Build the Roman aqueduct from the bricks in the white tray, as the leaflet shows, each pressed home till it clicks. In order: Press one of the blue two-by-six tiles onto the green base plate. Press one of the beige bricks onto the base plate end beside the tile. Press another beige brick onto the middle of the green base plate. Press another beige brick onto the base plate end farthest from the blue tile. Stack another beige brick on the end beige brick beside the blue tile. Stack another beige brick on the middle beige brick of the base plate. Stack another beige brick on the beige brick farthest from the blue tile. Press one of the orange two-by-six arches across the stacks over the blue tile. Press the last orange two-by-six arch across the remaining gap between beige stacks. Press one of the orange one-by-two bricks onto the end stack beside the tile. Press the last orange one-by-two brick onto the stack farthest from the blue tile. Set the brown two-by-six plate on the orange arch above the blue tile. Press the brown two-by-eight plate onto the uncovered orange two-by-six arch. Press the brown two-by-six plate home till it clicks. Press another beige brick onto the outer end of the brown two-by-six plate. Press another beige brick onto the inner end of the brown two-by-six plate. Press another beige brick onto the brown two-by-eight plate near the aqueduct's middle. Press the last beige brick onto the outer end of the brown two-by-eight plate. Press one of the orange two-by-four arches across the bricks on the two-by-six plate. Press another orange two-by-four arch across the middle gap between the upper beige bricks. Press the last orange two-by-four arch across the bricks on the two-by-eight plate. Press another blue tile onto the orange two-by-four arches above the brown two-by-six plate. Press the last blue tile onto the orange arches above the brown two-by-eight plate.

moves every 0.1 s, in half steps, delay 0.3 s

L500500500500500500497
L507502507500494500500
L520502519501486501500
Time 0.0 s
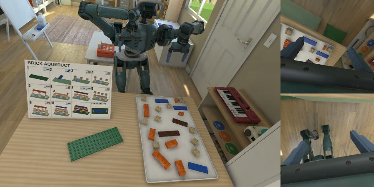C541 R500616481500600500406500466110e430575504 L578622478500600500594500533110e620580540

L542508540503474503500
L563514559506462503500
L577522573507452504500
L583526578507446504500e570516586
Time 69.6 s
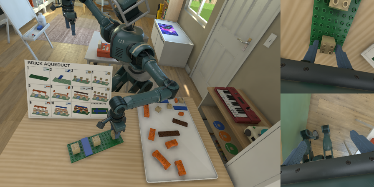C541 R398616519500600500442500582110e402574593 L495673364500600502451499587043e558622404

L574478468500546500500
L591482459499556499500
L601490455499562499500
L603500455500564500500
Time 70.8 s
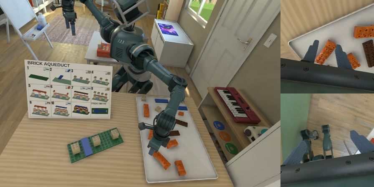C541 R398616519500600500442500582110e402575593 L547669340500600500559500581043e570621411

L515510492499512499500
hold
hold
hold
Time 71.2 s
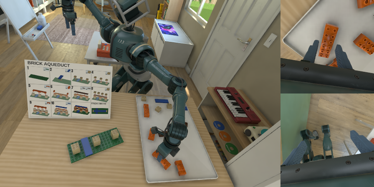C541 R398616519500600499442500582110e402575593 L555673336500600500574500567043e569621410

L500522500
L500540500
L500534500
L497518500500500500460
L497506500500502500460
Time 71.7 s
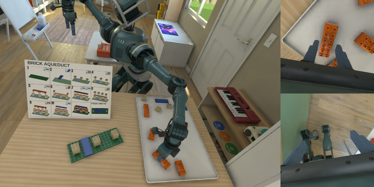C541 R398616519500600499442500582110e402575593 L555676336500600500574500567043e570621410

L500502500500502500462
hold
L500496500
L500472500
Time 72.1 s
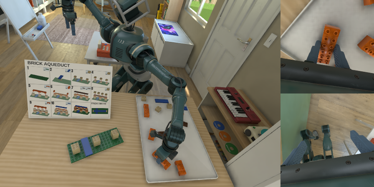C541 R398616519500600499442500582110e402575593 L554680336500600500574500567032e569621410

L494446500500496500500
L469448504501486501500
L437464506501474501500
L407472508501462499500
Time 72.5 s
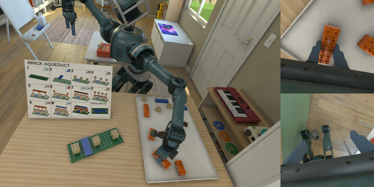C541 R398616519500600500442500582110e402575593 L555676336500600500574500567031e570621410

L390470512501452499500
L382472512500448500500
L379476512500448500500
Re499500499 L376480512501448501500e444496472
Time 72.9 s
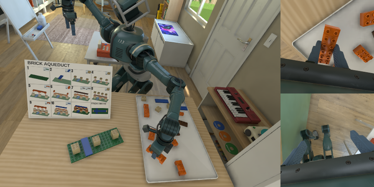C541 R398616519500600500442500582110e402575593 L539667338500600500557500582031e565621407

L376482512501448501500
L376488512499448501500
L377496513500448500500
L377502511500448500500
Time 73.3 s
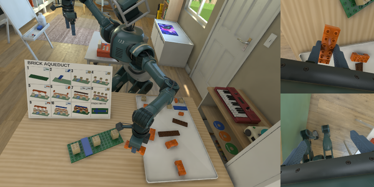C541 R398616519500600500442500582110e402575593 L516663340500600501527499596031e556621403

L377508511500448500500
L382512512499450501500
L393514512499454501500
L417514509499464501500
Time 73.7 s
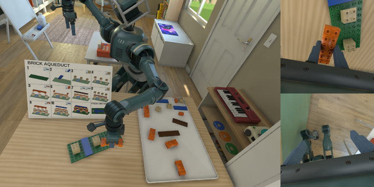C541 R398616519500600500442500582110e402575593 L486661344500600501483499599031e535621396

L442514506500476500500
L470512502500486500500
L492508500
hold
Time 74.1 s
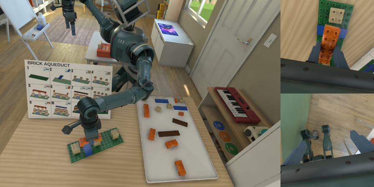C541 R398616519500600500442500582110e402575593 L467664346500600500456500590031e522622396

hold
L500500500
hold
L500502500
